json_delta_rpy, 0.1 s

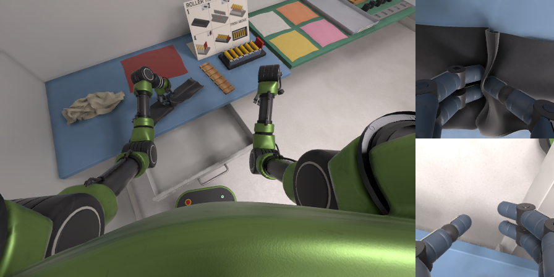R 582 -371 863, 0 0 -100, -70 71 0, 28, tips 0 -23 146, 12 22 147, -12 22 147. L 685 134 815, 0 0 -100, 57 -82 0, 0, tips 0 7 142, 12 -8 144, -12 -8 144. Base. Head -9 66. Camera 93 -9 1544, 40 -6 -91, -15 -99 0

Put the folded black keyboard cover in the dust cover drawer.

{"left": {"position": {"x": 0.1, "y": 0.0, "z": 3.9}}}
